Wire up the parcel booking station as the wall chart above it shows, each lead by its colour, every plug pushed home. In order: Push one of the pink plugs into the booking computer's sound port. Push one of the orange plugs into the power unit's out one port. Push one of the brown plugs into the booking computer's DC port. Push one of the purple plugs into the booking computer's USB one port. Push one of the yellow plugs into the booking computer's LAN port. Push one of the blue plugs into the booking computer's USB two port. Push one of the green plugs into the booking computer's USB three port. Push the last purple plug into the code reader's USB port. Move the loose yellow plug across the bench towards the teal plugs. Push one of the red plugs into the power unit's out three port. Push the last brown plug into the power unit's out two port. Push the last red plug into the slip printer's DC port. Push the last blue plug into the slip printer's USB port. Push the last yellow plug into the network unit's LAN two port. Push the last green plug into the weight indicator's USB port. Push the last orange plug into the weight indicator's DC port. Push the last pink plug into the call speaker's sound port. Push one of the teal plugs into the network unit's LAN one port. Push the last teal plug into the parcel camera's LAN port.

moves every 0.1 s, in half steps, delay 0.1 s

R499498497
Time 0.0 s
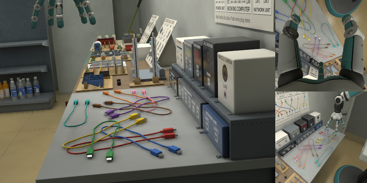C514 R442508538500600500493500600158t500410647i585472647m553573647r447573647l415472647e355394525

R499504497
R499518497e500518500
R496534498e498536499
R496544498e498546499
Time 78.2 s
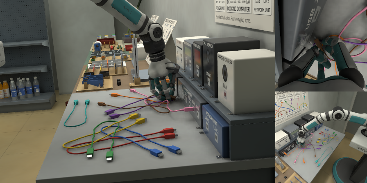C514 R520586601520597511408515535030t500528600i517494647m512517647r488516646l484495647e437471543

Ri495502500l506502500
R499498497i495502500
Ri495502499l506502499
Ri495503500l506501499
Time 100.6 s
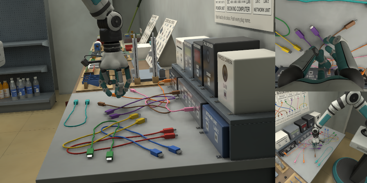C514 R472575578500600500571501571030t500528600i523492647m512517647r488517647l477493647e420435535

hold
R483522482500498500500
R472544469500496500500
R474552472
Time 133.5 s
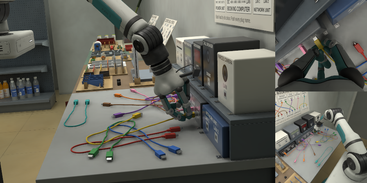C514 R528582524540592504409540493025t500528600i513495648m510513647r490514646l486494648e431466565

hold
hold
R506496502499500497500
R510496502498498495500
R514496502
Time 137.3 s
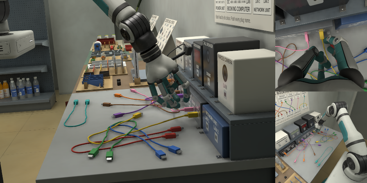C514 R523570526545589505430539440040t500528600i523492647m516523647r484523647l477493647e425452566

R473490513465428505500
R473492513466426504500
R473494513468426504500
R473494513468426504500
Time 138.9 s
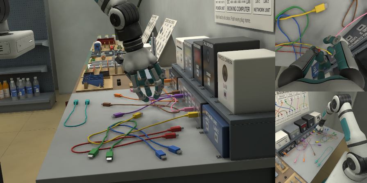C514 R501568536522597505597479491040t500528600i523492647m516523647r484523647l477493647e420439572

R473498513483420504500
R473496513483420504500
R473496513484420507500
R475496514484420507500
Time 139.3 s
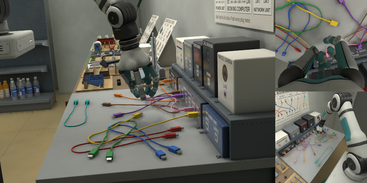C514 R495567539516599504586484549041t500528600i523492647m516523647r484523647l477493647e419437574

R475498514487420506500
R473496513489420506500
R473496513489420506500
R472498515491420507500
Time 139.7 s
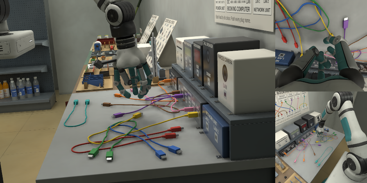C514 R490567542509600503543493590040t500528600i523492647m516523647r484523647l477493647e418435575

R474498515491420507500
R475498514493420508500
R473496513493420508500
R473498513494420509500
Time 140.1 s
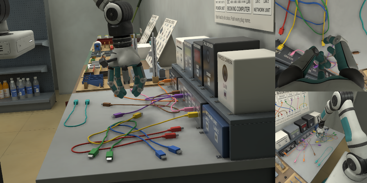C514 R484567544503600500486500599041t500528600i523492647m516523647r484523647l477493647e417433578

R481498510498442506500
R492498503499474502500
hold
R497498501
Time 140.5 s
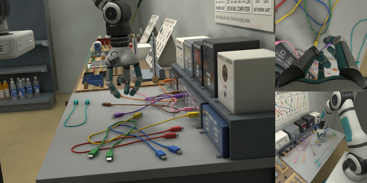C514 R482567545501600500460501592040t500528600i523492647m516523647r484523647l477493647e417432578

hold
B500498500
B500492500
B499485500
B498477500
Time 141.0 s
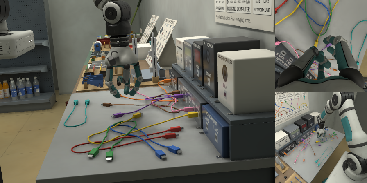C514 R482567543501600499460501592040t500528600i523492647m516523647r484523647l477493647e417432575

B498470500
B498463500
B498457501
B497452501
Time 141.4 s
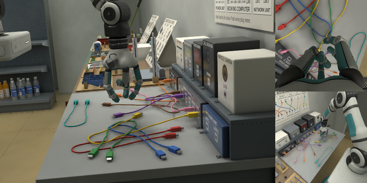C514 R482567528501600499460501592041t500528600i523492647m516523647r484523647l477493647e417432560

B497447500
B496442500
B496438500
B496435500
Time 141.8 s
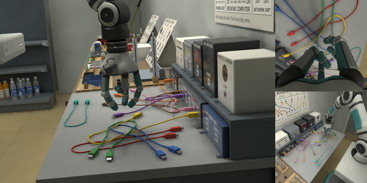C514 R482567503501600499460501592040t500528600i523492647m516523647r484523647l477493647e417432536

B496432501
B496430501
B496429500
B496430500
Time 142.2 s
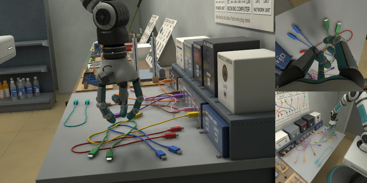C514 R482567474501600500460501592041t500528600i523492647m516523647r484523647l477493647e417432506

B496430501
B496432501
B496434500
B496437500
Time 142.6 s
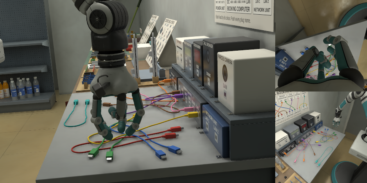C514 R483567445501600500460500592040t500528600i523492647m516523647r484523647l477493647e417432477

B496440500
B496445500
B497450500
B498455501
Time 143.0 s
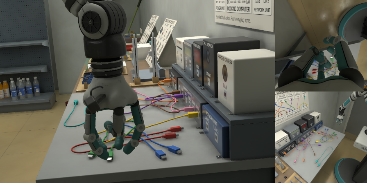C514 R483567421501600500460500592040t500528600i523492647m516523647r484523647l477493647e418432454

B498461501
B498468500
B498475500
B499482500
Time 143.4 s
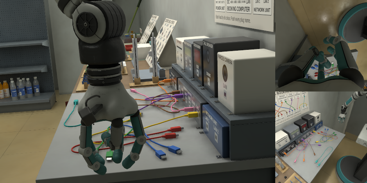C514 R483567407501600500460500592040t500528600i523492647m516523647r484523647l477493647e418432439

B499489500
hold
hold
hold
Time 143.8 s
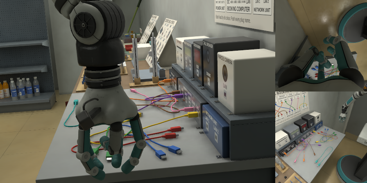C514 R483567404501600500460501592040t500528600i523492647m516523647r484523647l477493647e418432437

hold
hold
R510502545
R523508591
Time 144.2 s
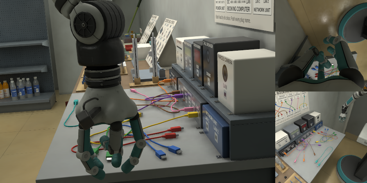C514 R484567407501600500460500592040t500528600i523492647m516523647r484523647l477493647e418432438

R532510623
R533512632
R533512636
R534512635
